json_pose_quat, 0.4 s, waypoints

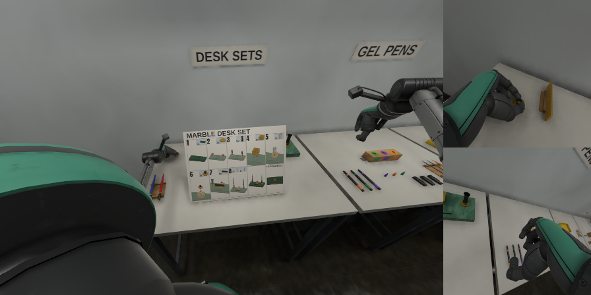R 728 -92 267, 0 -1 -100, 100 9 0, 26, tips 16 19 107, 16 76 108, 6 43 75, -10 40 66, -22 39 60. L 454 645 27, 70 -12 -70, -16 -99 0, 1, tips 15 -36 124, 16 -60 125, 7 -43 69, -10 -40 61, -21 -40 56. Base. Head 35 38. Camera 84 50 580, 63 45 -63, 57 -82 -2
{"right": {"position": [0.728, -0.092, 0.267], "rotation": [0.001, 0.675, 0.738, -0.004], "gripper": 0.026, "thumb": [0.016, 0.019, 0.107], "index": [0.016, 0.076, 0.108], "middle": [0.006, 0.043, 0.075], "ring": [-0.010, 0.040, 0.066], "little": [-0.022, 0.039, 0.060]}, "left": {"position": [0.454, 0.645, 0.027], "rotation": [0.033, 0.920, -0.074, 0.383], "gripper": 0.001, "thumb": [0.015, -0.036, 0.124], "index": [0.016, -0.060, 0.125], "middle": [0.007, -0.043, 0.069], "ring": [-0.010, -0.040, 0.061], "little": [-0.021, -0.040, 0.056]}, "base": [0.000, 0.000, 0.000], "head": [0.611, 0.656]}

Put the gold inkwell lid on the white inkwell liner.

{"right": {"position": [0.727, -0.092, 0.267], "rotation": [0.001, 0.673, 0.740, -0.003], "gripper": 0.027, "thumb": [0.016, 0.018, 0.107], "middle": [0.006, 0.043, 0.074], "little": [-0.021, 0.039, 0.060]}, "left": {"position": [0.454, 0.645, 0.052], "rotation": [0.035, 0.917, -0.078, 0.389], "gripper": 0.000, "thumb": [0.016, -0.041, 0.123], "index": [0.017, -0.054, 0.123], "middle": [0.007, -0.044, 0.065], "ring": [-0.010, -0.041, 0.058], "little": [-0.021, -0.041, 0.053]}, "head": [0.611, 0.643]}
